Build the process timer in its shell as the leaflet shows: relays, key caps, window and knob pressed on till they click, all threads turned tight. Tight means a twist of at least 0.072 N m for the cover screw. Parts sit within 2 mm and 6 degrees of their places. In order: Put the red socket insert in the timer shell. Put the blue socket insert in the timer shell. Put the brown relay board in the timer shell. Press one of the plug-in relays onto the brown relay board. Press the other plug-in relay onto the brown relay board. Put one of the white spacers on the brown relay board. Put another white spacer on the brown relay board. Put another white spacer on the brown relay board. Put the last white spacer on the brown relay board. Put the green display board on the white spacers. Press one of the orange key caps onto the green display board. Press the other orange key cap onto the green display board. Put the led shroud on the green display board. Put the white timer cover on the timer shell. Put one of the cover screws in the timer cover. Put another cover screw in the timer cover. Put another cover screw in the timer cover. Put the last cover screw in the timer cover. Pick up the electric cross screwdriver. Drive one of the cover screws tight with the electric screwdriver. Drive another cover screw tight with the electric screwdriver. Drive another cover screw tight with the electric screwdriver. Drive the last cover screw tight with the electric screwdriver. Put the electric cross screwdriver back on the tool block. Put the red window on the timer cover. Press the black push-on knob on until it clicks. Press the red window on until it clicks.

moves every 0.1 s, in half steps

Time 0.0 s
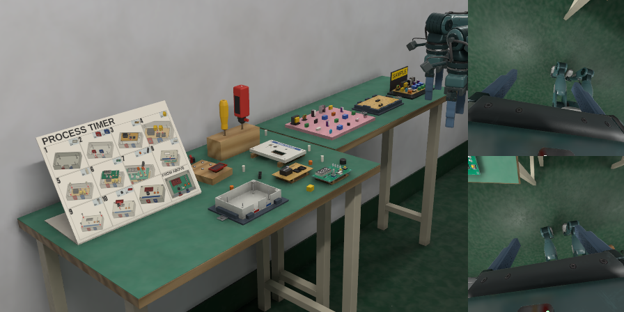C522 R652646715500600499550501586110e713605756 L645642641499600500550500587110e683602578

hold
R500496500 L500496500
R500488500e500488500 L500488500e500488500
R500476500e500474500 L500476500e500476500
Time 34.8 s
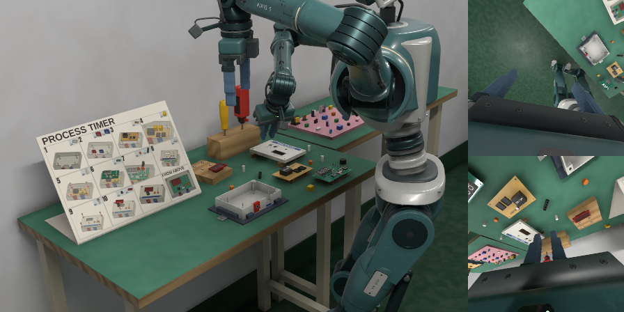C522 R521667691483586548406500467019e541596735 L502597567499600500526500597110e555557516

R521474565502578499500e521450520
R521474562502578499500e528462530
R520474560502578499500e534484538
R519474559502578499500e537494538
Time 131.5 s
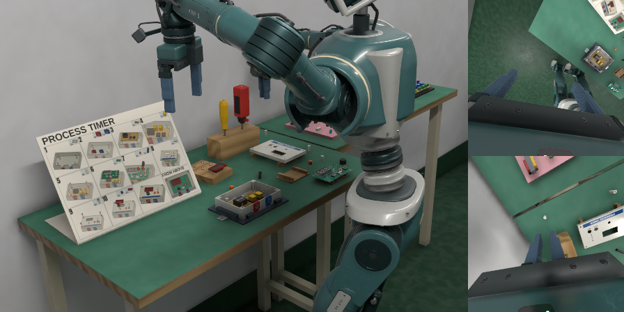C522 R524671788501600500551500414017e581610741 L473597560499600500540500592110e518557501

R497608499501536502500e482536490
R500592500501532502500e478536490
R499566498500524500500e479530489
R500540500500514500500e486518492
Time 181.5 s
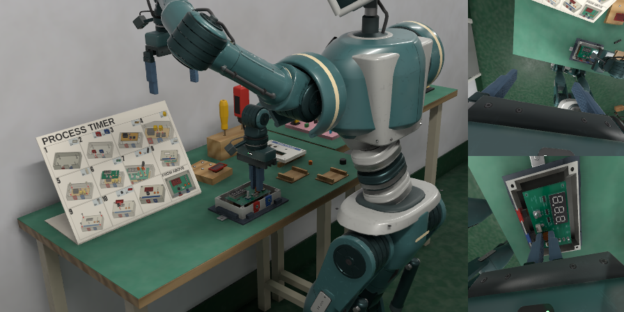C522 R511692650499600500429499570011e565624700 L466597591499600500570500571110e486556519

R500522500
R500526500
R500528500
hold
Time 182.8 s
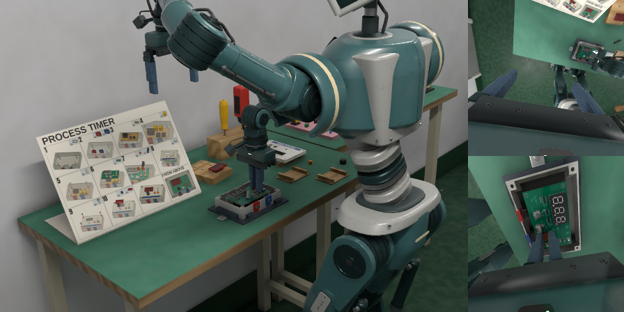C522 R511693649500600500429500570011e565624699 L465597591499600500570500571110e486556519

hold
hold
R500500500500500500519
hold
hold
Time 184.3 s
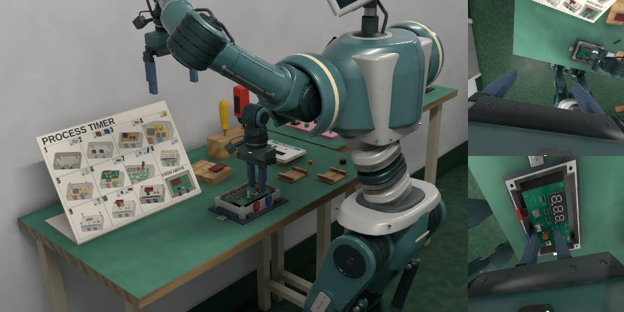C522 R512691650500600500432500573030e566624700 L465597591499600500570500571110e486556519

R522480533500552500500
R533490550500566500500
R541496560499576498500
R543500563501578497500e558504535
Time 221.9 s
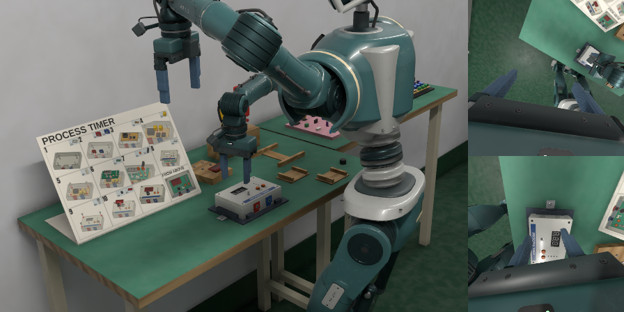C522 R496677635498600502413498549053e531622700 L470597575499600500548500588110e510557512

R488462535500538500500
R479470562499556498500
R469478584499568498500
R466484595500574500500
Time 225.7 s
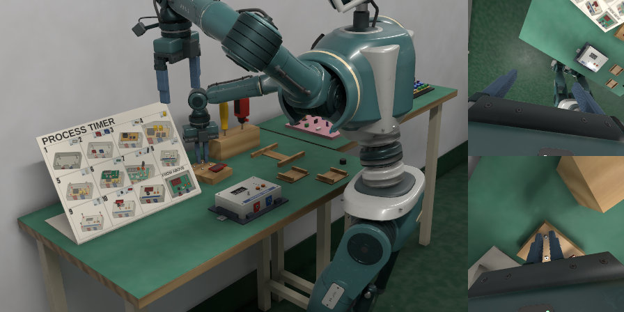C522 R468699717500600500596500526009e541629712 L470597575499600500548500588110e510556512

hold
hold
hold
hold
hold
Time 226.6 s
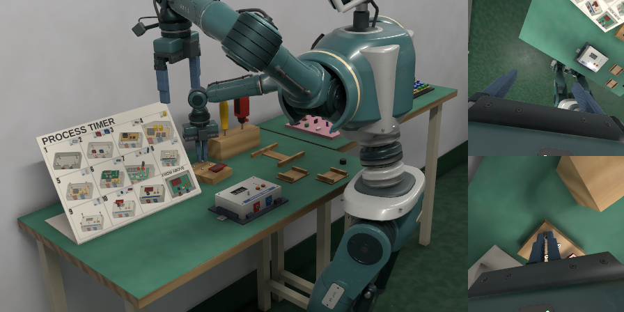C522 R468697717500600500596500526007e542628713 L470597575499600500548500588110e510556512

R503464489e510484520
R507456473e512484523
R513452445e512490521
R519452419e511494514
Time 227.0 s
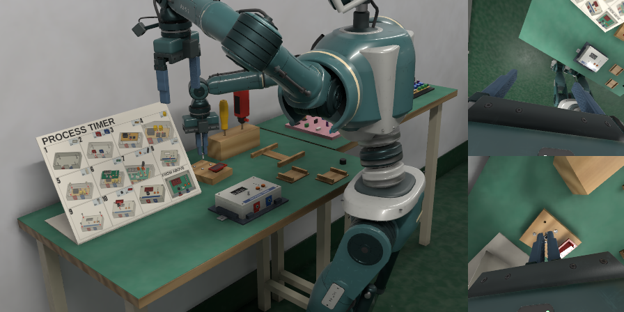C522 R470688711500600500596500526007e544625717 L470597575499600500548500588110e510557512

R523452402500500500500
R523452395
R525458391
R525468387
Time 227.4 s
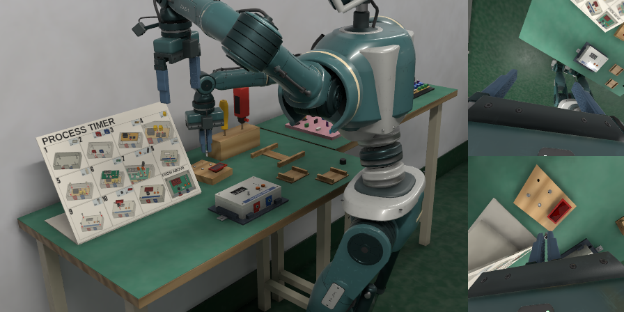C522 R474678688499600501596501526007e544625717 L470597575499600500548500588110e510556512

R526484384
R526496384
R527508386500502500500e476514456
R525516387
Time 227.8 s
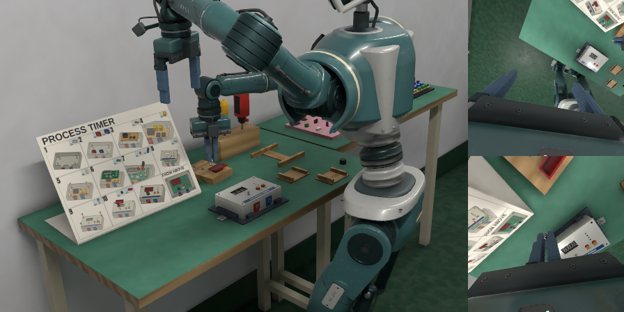C522 R480676663499600501597500526007e539628709 L470597575499600500548500588110e510556512

R523522395
R520530413
R512534443
R505530474
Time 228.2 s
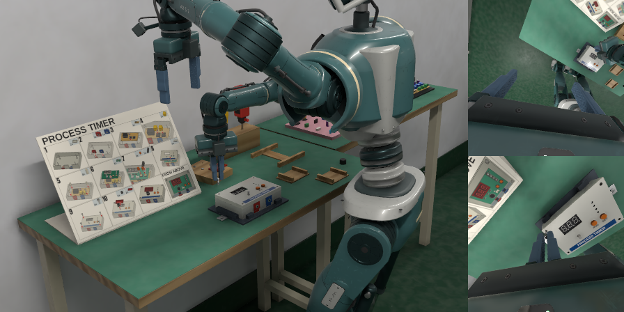C522 R484682645499600501597500526007e535633698 L470597575499600500548500588110e510556512

R501522495
R500510500
hold
hold
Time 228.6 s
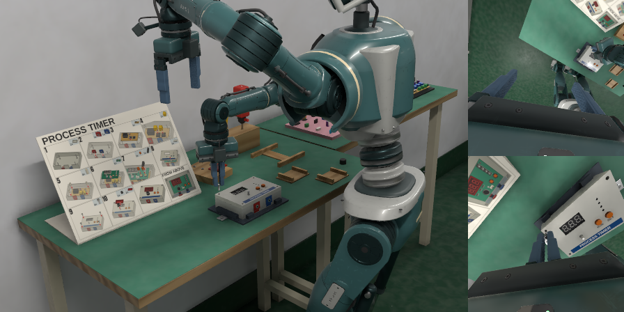C522 R484685644499600501597500526007e536634697 L470597575499600500548500588110e510556512

R498506501
R497512499500498500500
R499510498
hold
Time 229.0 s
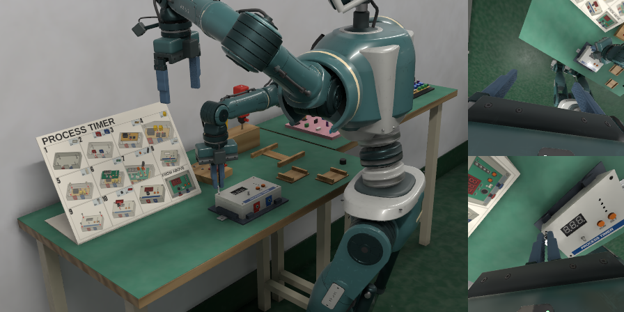C522 R484687644499600501596500526007e536635697 L470597575499600500548500588110e510557512

hold
hold
R500504500
R500508500
R500510500
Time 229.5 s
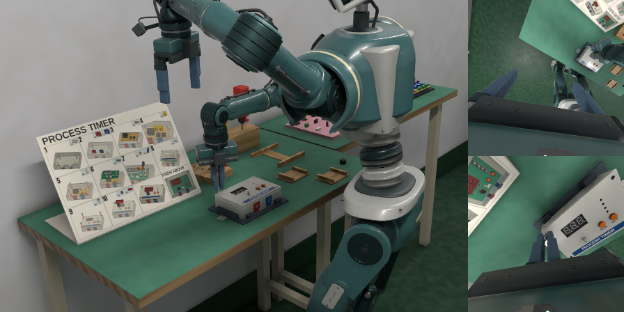C522 R484688644499600501596500526007e536635697 L470597575499600500548500588110e510557512

R500510500
R500510500
R500508500
R500508500
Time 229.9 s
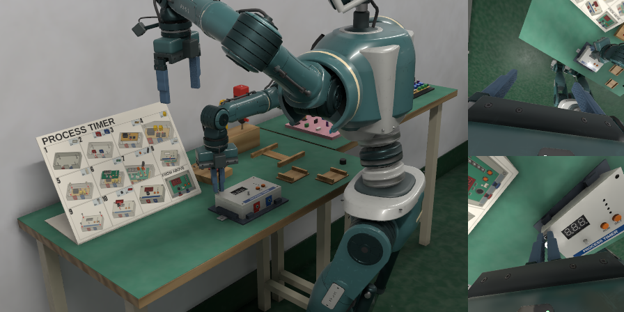C522 R484690644499600501596500526007e536636697 L470597575499600500548500588110e510557512

R500510500
R500510500
R500510500
R500510500
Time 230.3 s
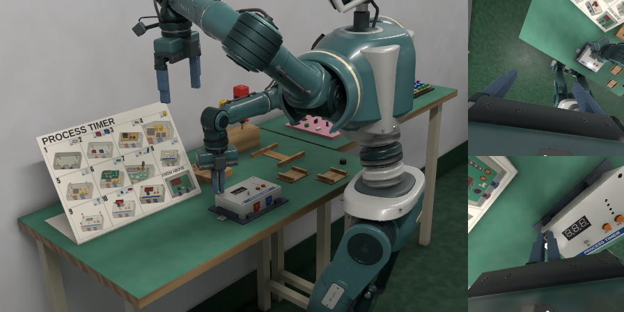C522 R484691644499600501596500526007e536636696 L471597575499600500548500588110e510556512

hold
hold
R500500500
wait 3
R498500501500500500515
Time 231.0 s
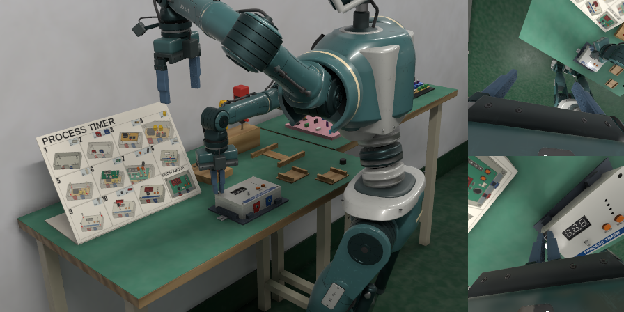C522 R484691644499600501596500526007e537636696 L470597575499600500548500588110e510557512

hold
R500502500
hold
hold
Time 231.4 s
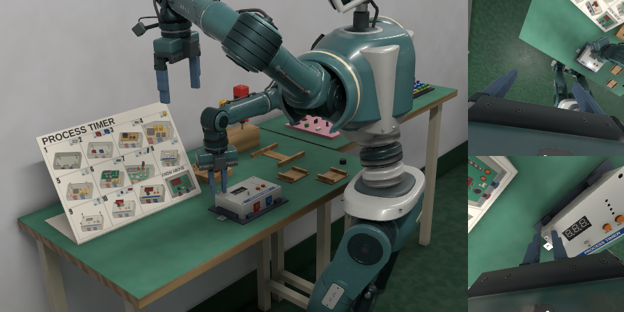C522 R484691644500600501596500526022e537636696 L470597575499600500548500588110e510556512

R500502500
R500498500
R500488500
R499476505
R496464516500496500500
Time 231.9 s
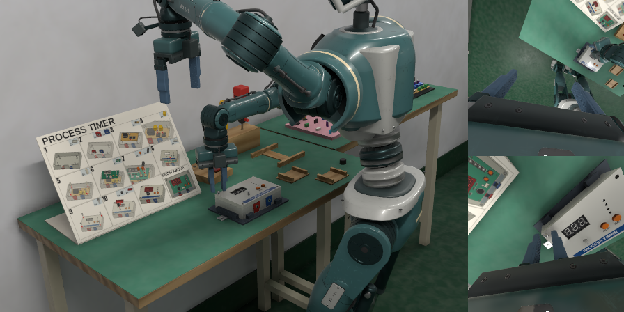C522 R484689644499600501596500526022e536636697 L470597575499600500548500588110e510556512

R489452532500492500500
R480444559500490500500
R473440582502488499500
R470438593500486500500
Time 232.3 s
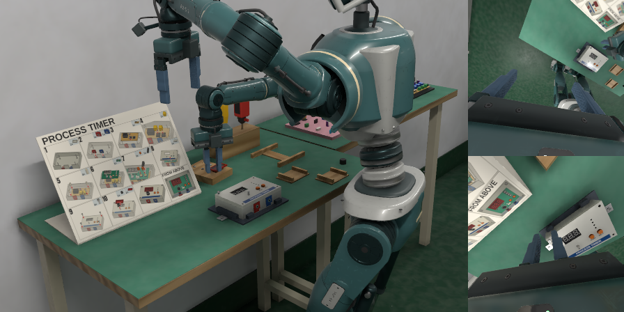C522 R480677656499600501594500533022e536629704 L470597575499600500548500588110e510557512

R467438597500484500500
R467438597500484500500e506450541
R467438597502486499500
R467436597502486499500
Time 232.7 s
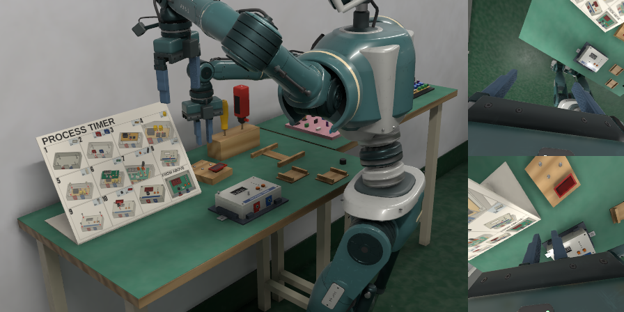C522 R473663677499600501590500544022e538619713 L470597575499600500548500588110e510556512

R467438597500486500500
R467438597500486500500
R467452597500486500500
R467486592500484500500
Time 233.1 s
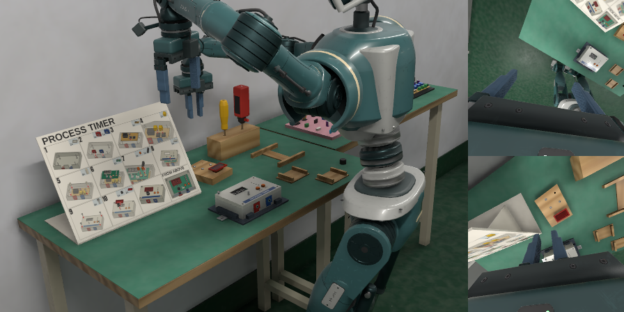C522 R466650698500600500585500553022e537609716 L470597575499600500548500588110e510556512

R472532578502484499500
R484580543502486499500
R494612513500486500500
R498624501501484502500e505550490
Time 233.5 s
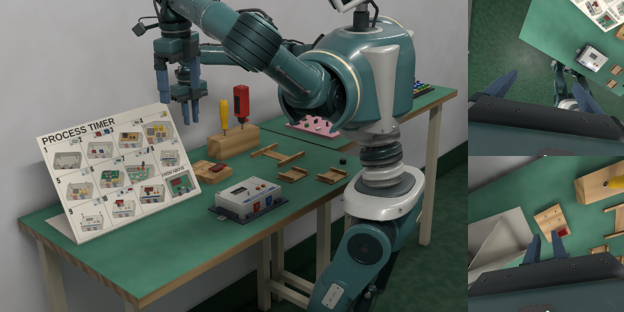C522 R462665709500600500578500563022e537613713 L470597575499600500548500588110e510556512

R501618497501486502500
R501602497501488502500
R500580500500490500500
R500554500500494500500
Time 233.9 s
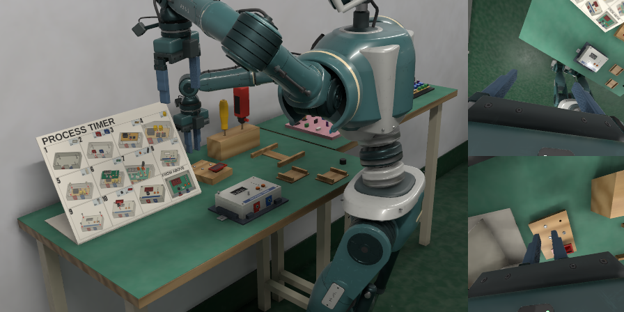C522 R462687709500600500572500570022e536622709 L470597575499600500548500588110e510556512

R499530498501496502500
R500512500
R500502500500500500500
hold
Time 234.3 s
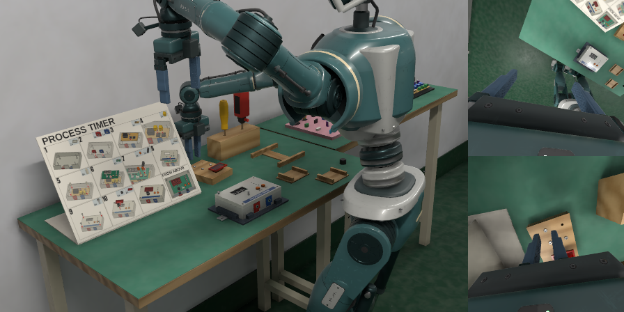C522 R462691709500600500570500571022e536624708 L470597575499600500548500588110e510556512

hold
hold
R499506498
R497514499
R499526498
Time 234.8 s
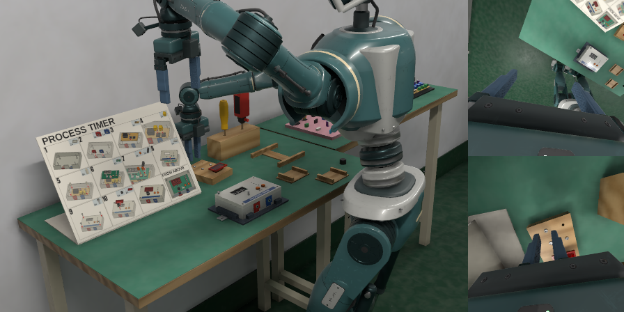C522 R462692709500600500571500571022e536624707 L470597575499600500548500588110e510556512

R500532500
R500530500
R500520500
R500510500
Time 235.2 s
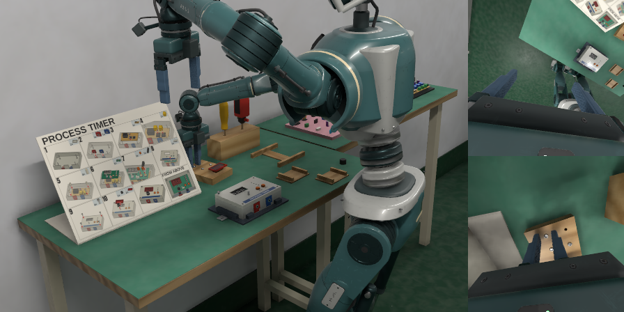C522 R462698709500600500571500571022e535626704 L470597575499600500548500588110e510556512

hold
hold
hold
R500498500500500500478
hold
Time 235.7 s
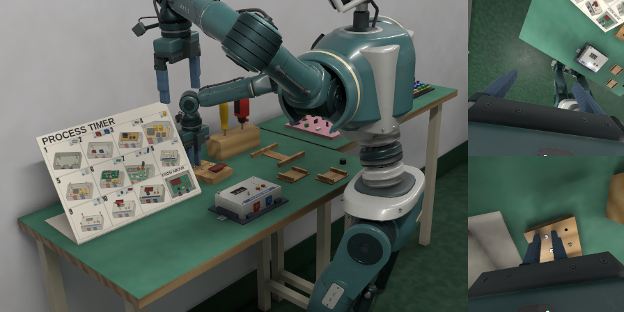C522 R462698709500600500571500571017e535627704 L470597575499600500548500588110e510556512

hold
hold
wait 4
R500498500
R500494500
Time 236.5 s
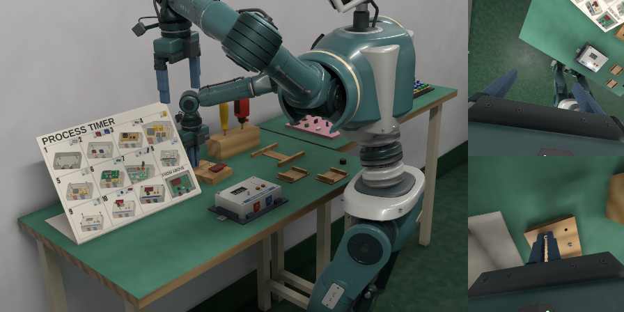C522 R462698709500600500571500571007e535626704 L470597575499600500548500588110e510556512

R498484501
R500474500
R508468493
R525466480
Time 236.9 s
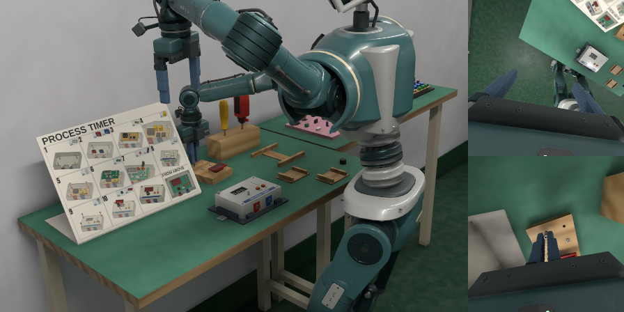C522 R463693708500600500571500571007e536625707 L470597575499600500548500588110e510556512

R547468462e542502558
R567474445
R582480434
R587482428
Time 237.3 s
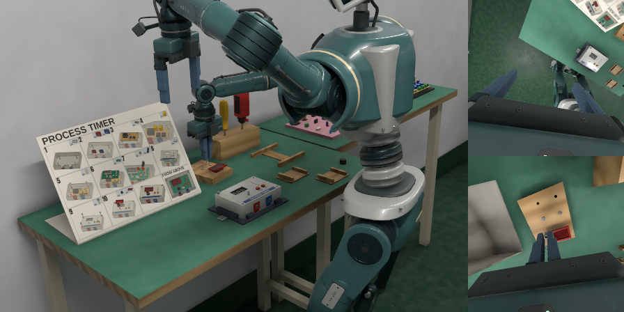C522 R476687697499600501570500571007e547627719 L470597575499600500548500588110e510556512

R589482427
R589482427e533510524
R586484427e526508517
R586484427e520512509
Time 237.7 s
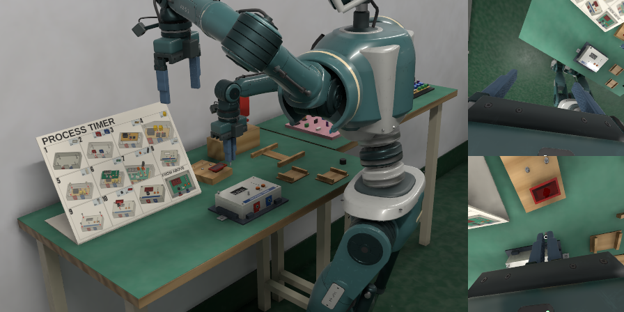C522 R494683682499600501571500571007e555630725 L470597575499600500548500588110e510556512

R581492432e515516502
R567506445
R544518461
R521524480500500500500
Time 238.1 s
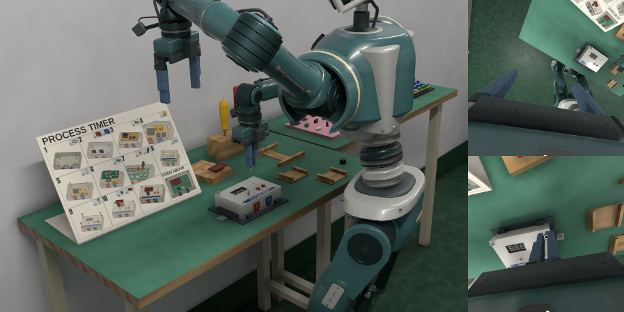C522 R508684670500600501571500571007e558634725 L470597575499600500548500588110e510556512

R506520494
hold
R500502500
hold
hold
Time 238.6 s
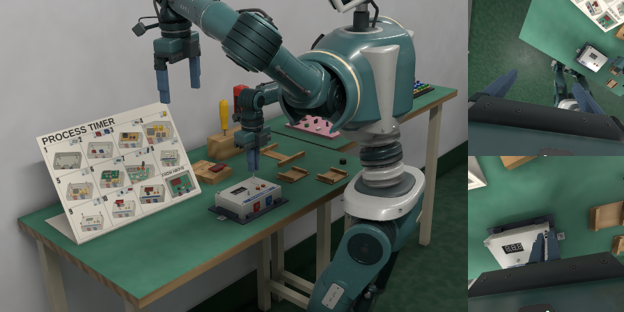C522 R509686669500600501570500571007e559635725 L470597575499600500548500588110e510556512

R500502500
R500504500
R500508500
R500510500
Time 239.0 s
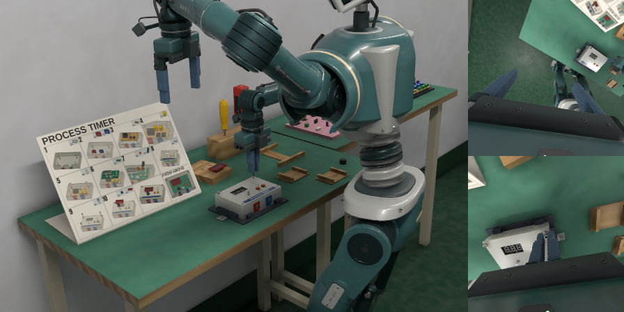C522 R509687669500600501570500571007e559636724 L470597575499600500548500588110e510556512

R500508500
R500506500
R498508501
R498510501
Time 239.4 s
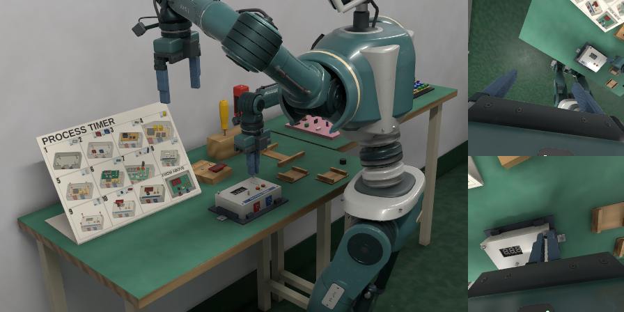C522 R509689669500600501571500571007e559636724 L470597575499600500548500588110e510556512

R500508500
R500508500
R500508500
R500510500
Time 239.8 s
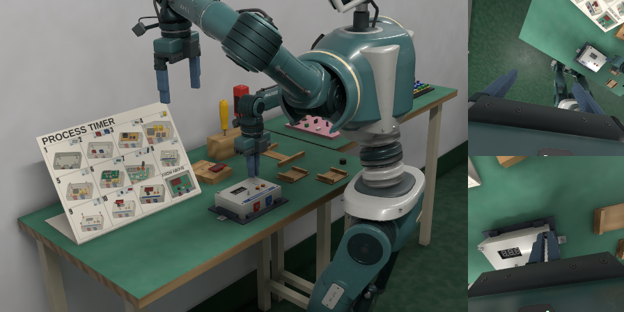C522 R509691669500600501570500571007e560637724 L470597575499600500548500588110e510556512

R500510500
R500510500
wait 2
R498500501
hold
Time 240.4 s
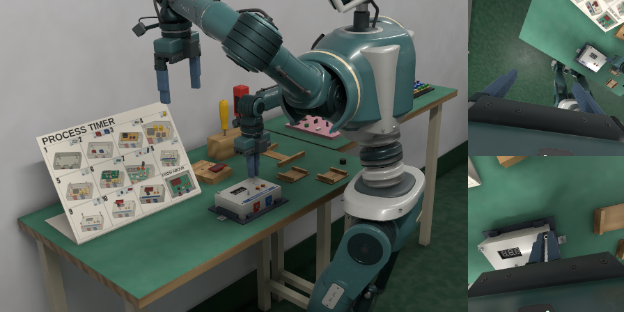C522 R509691669500600501570500571007e560637724 L470597575499600500548500588110e510557512

hold
hold
R500500500
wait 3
R500500500500500500515
hold
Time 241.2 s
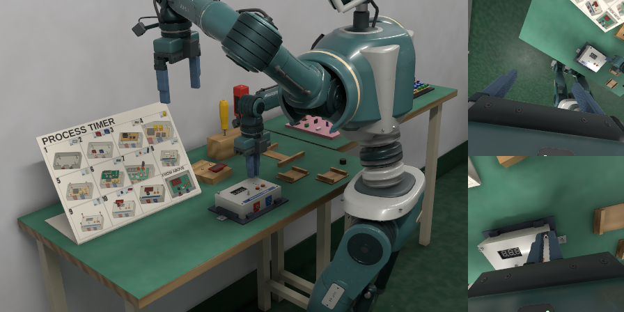C522 R509691669500600501570500571016e560637724 L470597575499600500548500588110e510556512

hold
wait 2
R500502500
hold
R503494501
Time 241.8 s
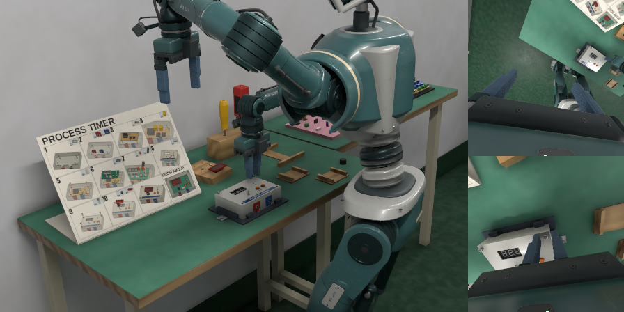C522 R509691669500600501570500571022e560637724 L470597575499600500548500588110e510556512

R499482503
R488472514
R474470530
R454480559
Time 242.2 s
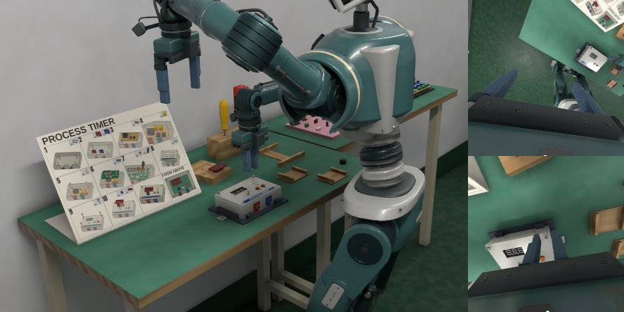C522 R507686672500600501570500571022e559634725 L470597575499600500548500588110e510556512

R435492582
R423496593
R421498597
R421500597
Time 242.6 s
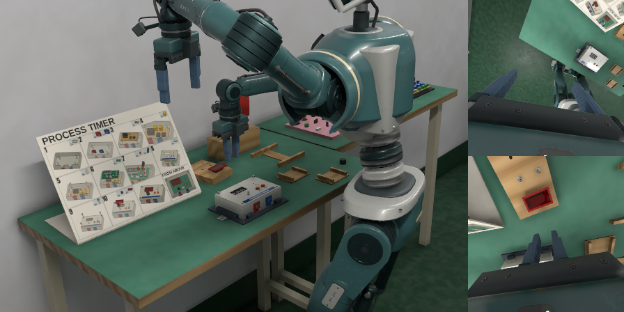C522 R491685692500600500571500571022e557630727 L470597575499600500548500588110e510556512

R422504594e465474488
R431514584500500500500
R447522567
R469528538
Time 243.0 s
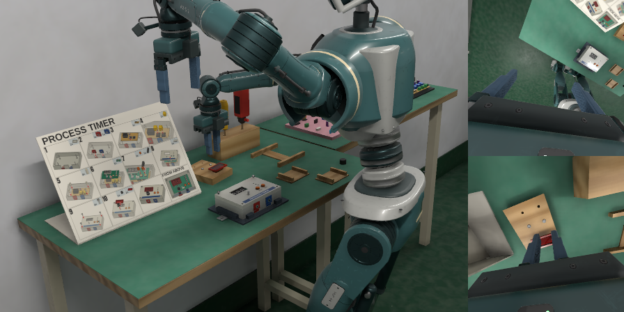C522 R477687710501600500571500571022e550626723 L470597575499600500548500588110e510557512

R488526512
R498518501
R500506500
hold
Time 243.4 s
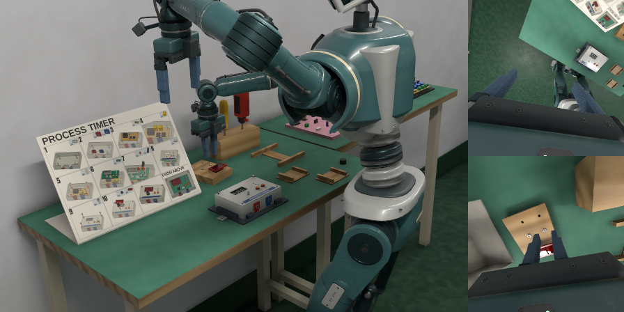C522 R476691712500600500571500571022e549627721 L470597575499600500548500588110e510557512

hold
R499506498
R497516499
R497526499
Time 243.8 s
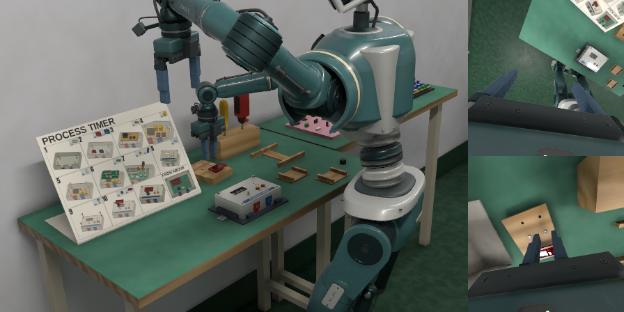C522 R475693712500600500571500571022e549628721 L470597575499600500548500588110e510557512

R499532498
R501528497
R499520498
R500510500
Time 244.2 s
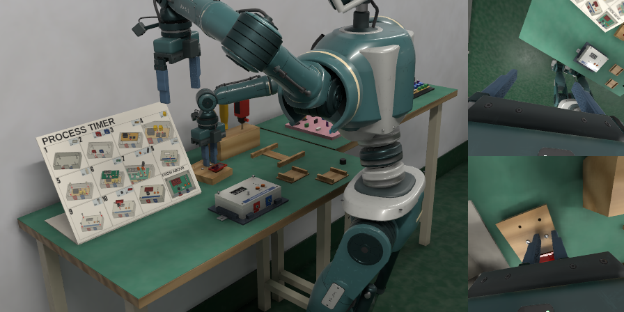C522 R475698711500600500571500571022e548630719 L470597575499600500548500588110e510557512

hold
hold
hold
R500500500500500500478
hold
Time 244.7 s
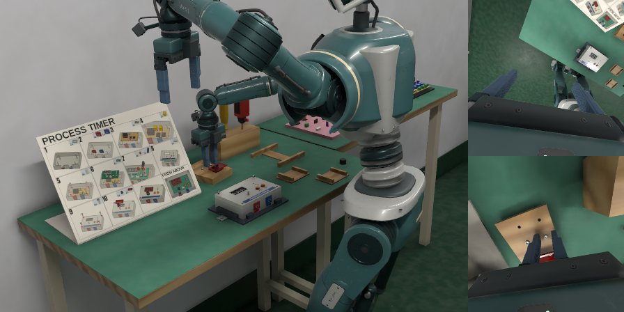C522 R475699711500600500571500571021e548630719 L470597575499600500548500588110e510557512

hold
hold
hold
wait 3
R498498501
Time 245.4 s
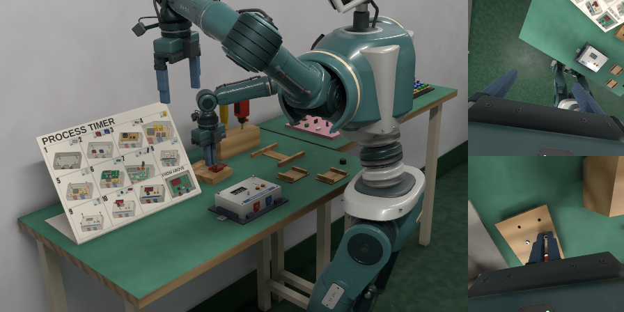C522 R475699711500600500571500571007e548630719 L470597575499600500548500588110e510557512

R498492501
R500484500
R500474500
R504464491
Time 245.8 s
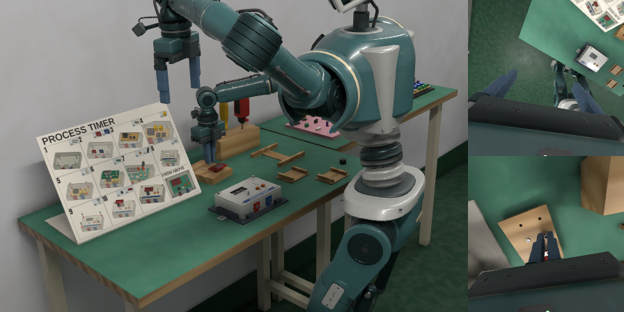C522 R475695712500600500571500571007e548629720 L470597575499600500548500588110e510557512

R510458470
R519456442
R525456417e502490508
R531458401
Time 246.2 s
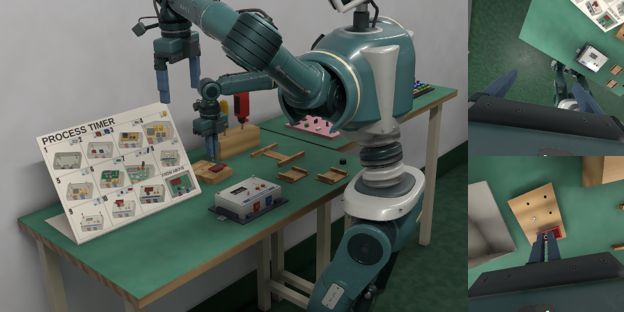C522 R478686700500600501571500571007e550627722 L470597575499600500548500588110e510557512

R533458396
R533460393
R534466390
R535476388500500500500
